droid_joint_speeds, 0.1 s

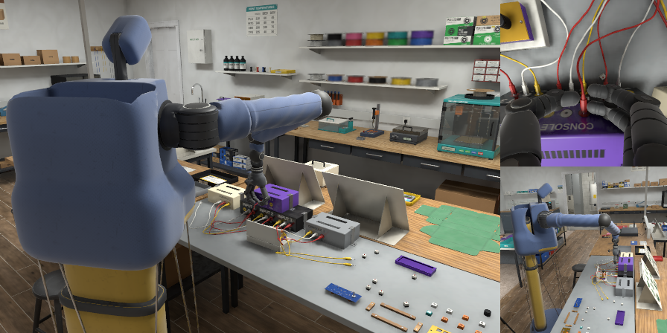R joints 94 42 -119 98 -63 -2 91, 764 -297 106, 2 -1 -100, 58 82 0, 12, tips 0 -18 158, 15 16 159, -15 17 160. Torso joints 905. Base. Camera -1071 -642 890, 93 19 -30, 20 -98 -1

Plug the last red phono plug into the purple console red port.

[0.00, 0.00, 0.00, 0.00, 0.00, 0.00, 0.00, 0.89, 0.000, 0.013, 0.005, 0.000, 0.000, 0.000, 0.000, 0.000, 0.000, 0.000, 0.000, 0.000, 0.00]
